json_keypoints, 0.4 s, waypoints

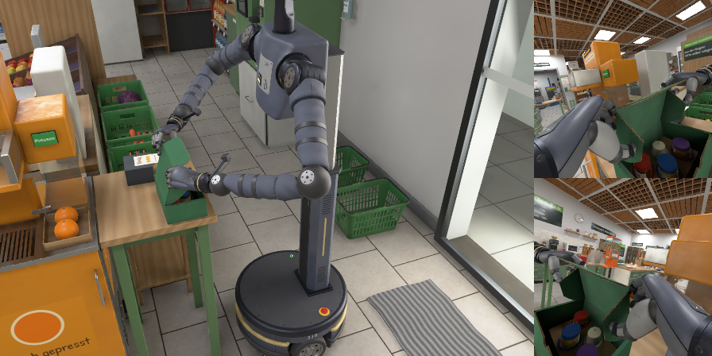R 480 -99 166, 18 71 -68, 74 36 57, 32, tips 15 14 125, 15 79 126, 6 44 74, -10 40 66, -21 40 59. L 474 98 165, 22 -70 -68, -77 31 -56, 31, tips 15 -16 125, 15 -79 125, 6 -43 75, -10 -40 66, -21 -39 59. Base. Camera 620 1450 1017, -28 -80 -54, -94 33 -1
{"right": {"points": [458.2, -183.5, 247.4, 460.8, -107.8, 150.9, 499.3, -89.4, 180.2], "thumb": [15.2, 14.5, 124.8], "index": [15.0, 79.0, 125.5], "middle": [5.8, 43.6, 74.2], "ring": [-9.9, 40.2, 65.8], "little": [-21.1, 39.5, 59.4]}, "left": {"points": [447.8, 181.2, 246.8, 454.5, 105.6, 150.4, 493.4, 89.7, 179.0], "thumb": [15.2, -15.6, 124.7], "index": [15.0, -79.5, 125.2], "middle": [6.1, -43.4, 74.6], "ring": [-9.8, -40.0, 66.4], "little": [-20.7, -38.9, 59.5]}, "base": [0.0, 0.0, 0.000]}

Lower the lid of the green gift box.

{"right": {"points": [438.0, -180.7, 216.7, 443.0, -107.0, 118.7, 475.5, -83.9, 151.3], "thumb": [16.9, 14.5, 124.9], "index": [14.7, 78.0, 125.3], "middle": [6.6, 43.6, 73.4], "ring": [-10.0, 40.2, 65.6], "little": [-21.7, 39.9, 58.5]}, "left": {"points": [427.6, 176.8, 215.2, 436.7, 103.8, 117.1, 470.0, 82.7, 148.9], "thumb": [17.0, -15.9, 124.6], "index": [15.1, -78.1, 125.1], "middle": [6.9, -42.7, 73.2], "ring": [-10.0, -40.6, 65.9], "little": [-20.4, -39.0, 59.3]}, "base": [0.0, 0.0, -0.001]}
